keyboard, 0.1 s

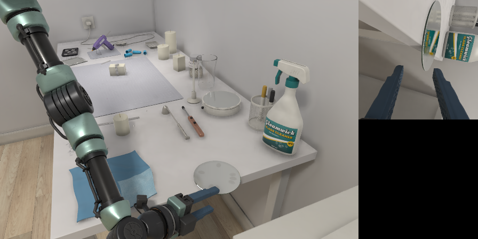R 60 505 432, 70 34 63, 25 -94 23, 44. Camera 508, -2 53 85, 100 3 0

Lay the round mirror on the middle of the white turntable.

> d5 w7
